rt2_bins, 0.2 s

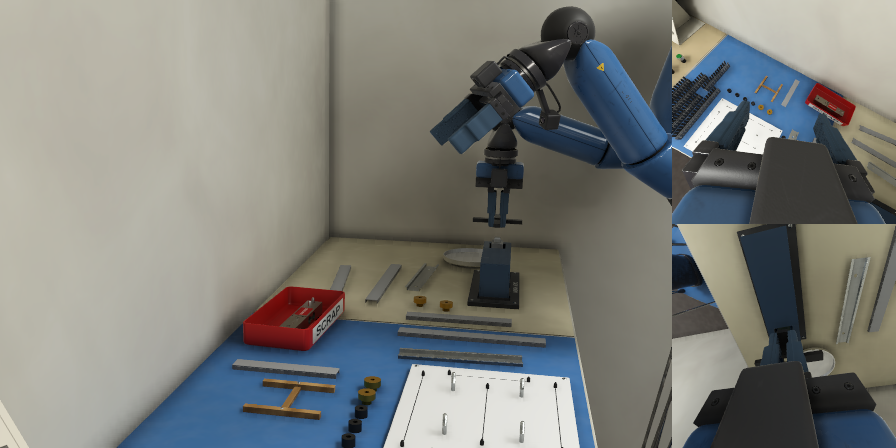R 471 -114 144, 1 0 -100, 99 11 1, 13. L 480 409 371, 68 33 -66, 44 -90 0, 94. Base. Camera 266 1574 497, 31 -93 -21, -95 -32 0

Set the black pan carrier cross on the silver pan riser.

0 126 132 116 128 128 128 255 128 128 128 128 128 128 1 128 128 128
